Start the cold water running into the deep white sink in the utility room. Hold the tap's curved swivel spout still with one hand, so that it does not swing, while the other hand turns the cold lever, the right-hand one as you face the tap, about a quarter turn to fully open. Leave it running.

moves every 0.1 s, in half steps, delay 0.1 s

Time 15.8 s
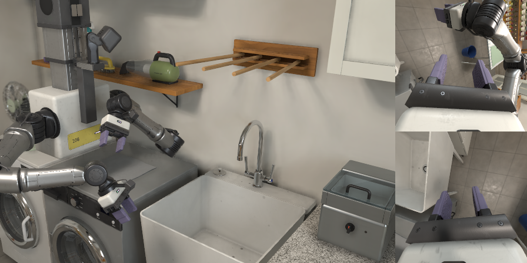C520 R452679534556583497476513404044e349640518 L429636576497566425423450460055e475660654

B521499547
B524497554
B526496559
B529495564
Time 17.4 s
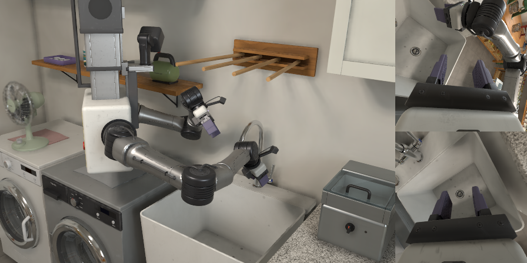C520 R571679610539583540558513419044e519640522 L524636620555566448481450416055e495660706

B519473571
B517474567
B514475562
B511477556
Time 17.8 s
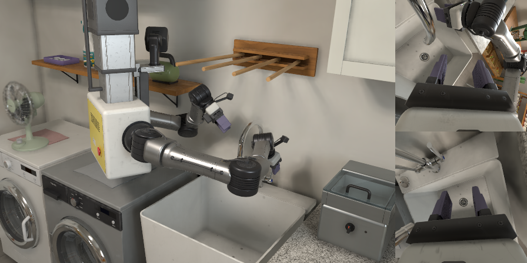C520 R584679636529583548573513433044e550640537 L536636635565566461499450413055e489660712

B509480551
B507482544
B505485537
B504488530
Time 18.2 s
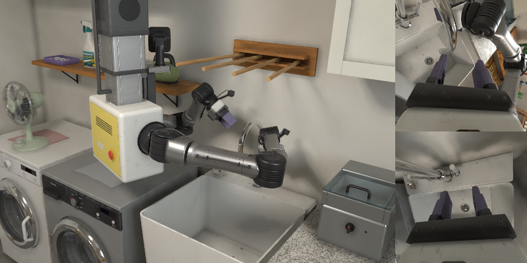C520 R588679653522583551582513445044e567640549 L540636646570566471512450414055e483660715

B502491523
B501494516
B501497508
hold
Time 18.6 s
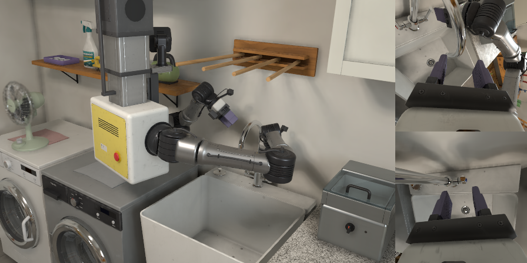C520 R588679660519583553586512450044e573640555 L541636650571566476517450415055e480660715

hold
R500504500 L501502498
R506516507 L513512495
R510532514 L526524490
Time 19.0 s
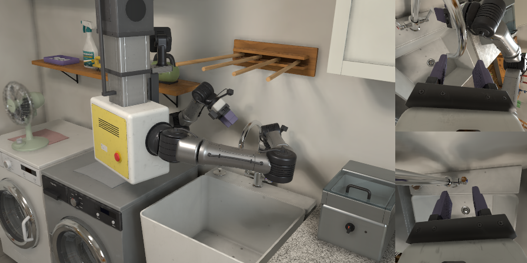C520 R588679661519583553586512450044e573640555 L541636650572566476517450415055e480661715

R511546522 L539534484
R514552525500500502500 L545540481500502500500
R514550525 L543540483
R512546524500500500490 L538536487500500500492e505518478
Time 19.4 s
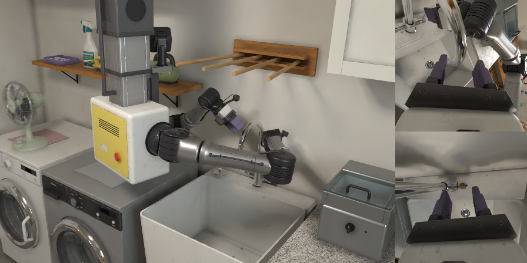C520 R591689666518583553586513450044e573645561 L550644647571566476517450415055e481664711

R509536520 L530528489
R506526515 L522522490
R504516509 L515514494
R501510506 L510508498
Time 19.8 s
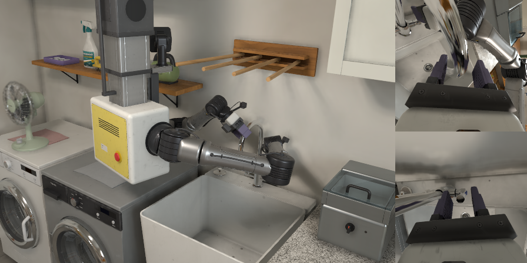C520 R593696670518583553586513450034e573648565 L556650644571566476517450415047e482666708

hold
hold
R500500500500500500466 L500500500500500500460
L500500500500500500460
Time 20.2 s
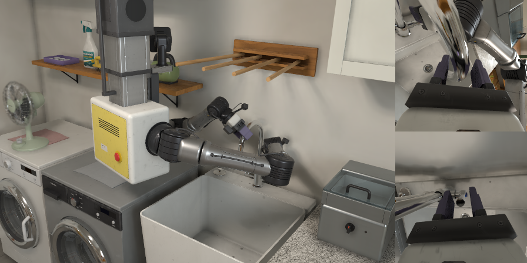C520 R593697670518583553586513450030e573648565 L557650644571566476517450415043e482666708

L500500500500500500462
hold
hold
hold
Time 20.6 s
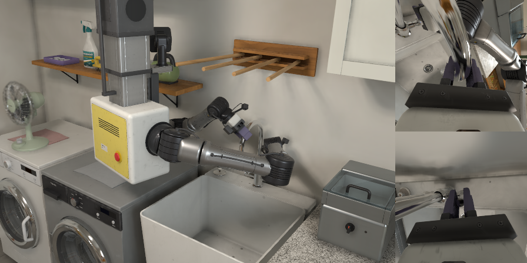C520 R593697670518583552586512450013e574648565 L557651644571566476517450415025e482666708

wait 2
R497500495502500501500
R490502486502500500500
R481504474503502497500
R473510463501504498500
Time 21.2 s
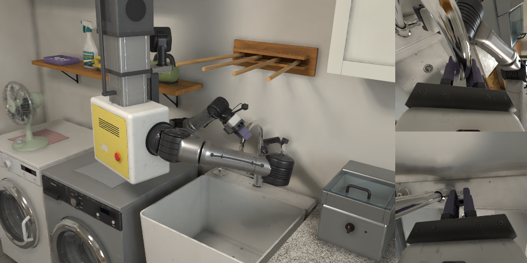C520 R592697669521582554586511450013e573649562 L557651644571566476517450415025e482666708

R467520457500506500500
R466530455502506501500
R467542457503504505500
R470552460503500505500
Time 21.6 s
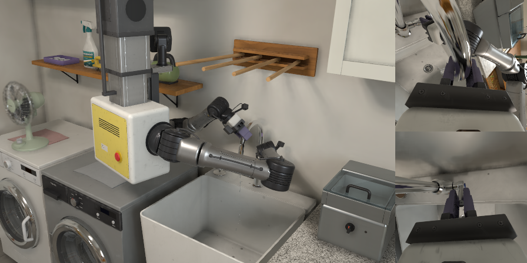C520 R587700662526579556584509447013e571651554 L557651644571566476517450415025e482666708

R476558469506498507500
R482560478505498505500
R490556486505494505500
R496550493503494505500
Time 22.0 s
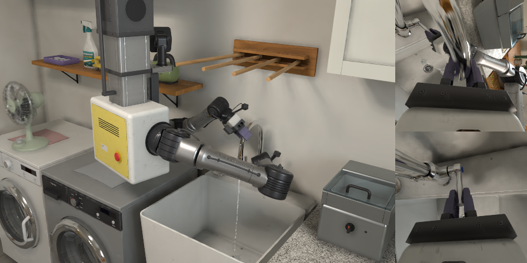C520 R582709656525576560584513448013e568655549 L557651644571566476517450415025e482666708

R501542498502494501500
R504532501
R505520503499494502500
hold
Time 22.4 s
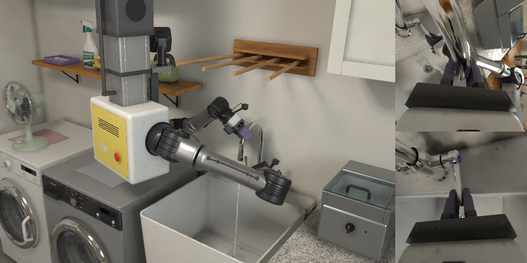C520 R581716655523574563585515450013e568657548 L557651644571566476517450415025e482666708

hold
R502506501500498500500
R500502498500500500523 L499498496500500500523
R500500498
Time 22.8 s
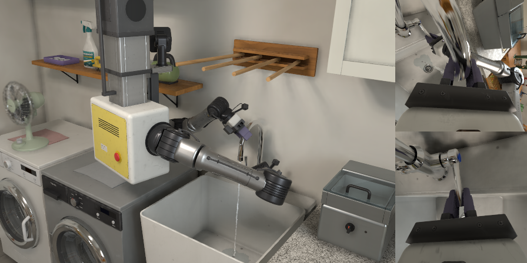C520 R581716655523574563585515450013e568658548 L557651644571566476517450415025e482666708

hold
L498498499
hold
hold
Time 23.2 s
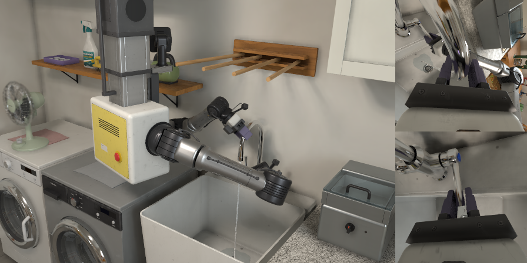C520 R581716655523574563585515450029e568658548 L557650644571566476517450415044e482666708

hold
hold
R500498498 L498500500
R495486489 L487490505
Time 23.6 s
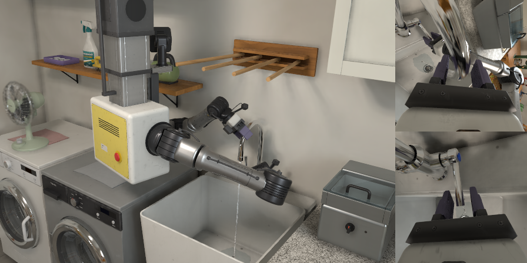C520 R581716655523574563585515450036e567657548 L557650644571566476517450415048e482666708

R492472475500500500508 L469476509500500500508
R492454457 L446464517
R494442442500500500520 L429460521500500500520e486494528
R499438435 L421466521e482498529
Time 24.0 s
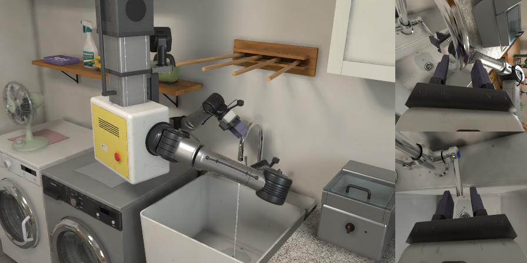C520 R580708648523574563585515450042e565651538 L548644647571566476517450415052e480664713

R503444436500500500521 L423474521500500500523e482502527
R509458451 L436484517
R508472465 L454494513
R506486482 L477498508
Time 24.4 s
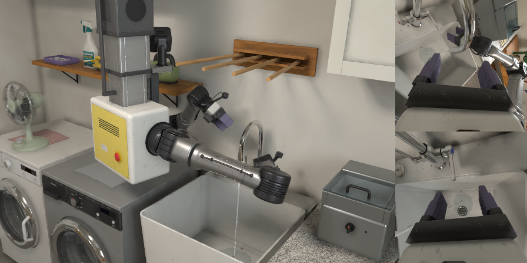C520 R581697635523574563585515450068e560644527 L533640651572565476517450415080e476664718

L494500501
hold
hold
hold
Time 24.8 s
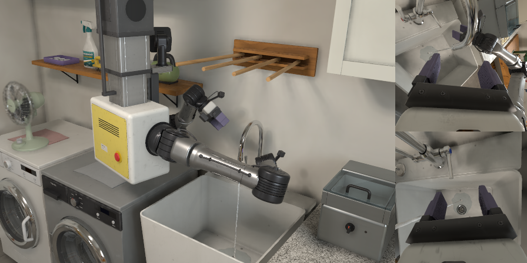C520 R581696634523574563585515450068e560643526 L531639651571566476517450415080e476664718

hold
hold
hold
hold
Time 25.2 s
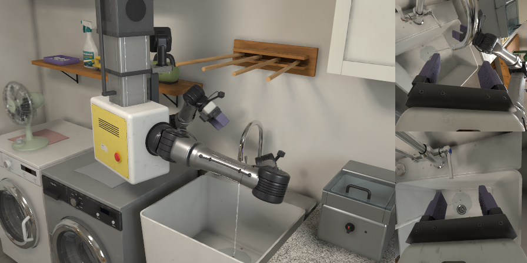C520 R581696634523574563585515450068e560643526 L531639651571566476517450415080e476664718

hold
hold
hold
hold
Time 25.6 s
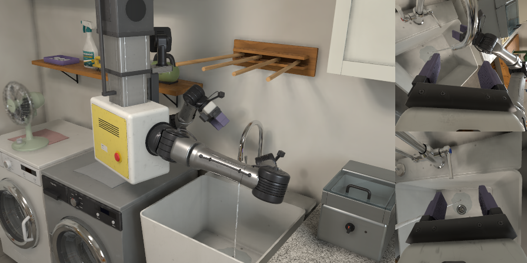C520 R581696634523574563585515450068e560643526 L531639651571566476517450415080e476664718

hold
hold
hold
hold
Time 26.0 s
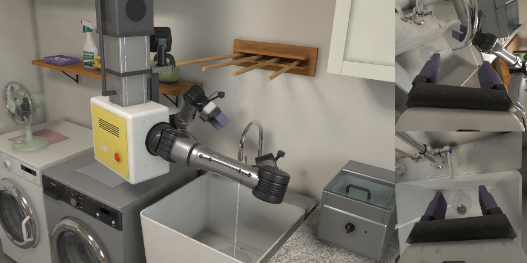C520 R581696634523574563585515450068e560643526 L531639651571566476517450415080e476664718

done
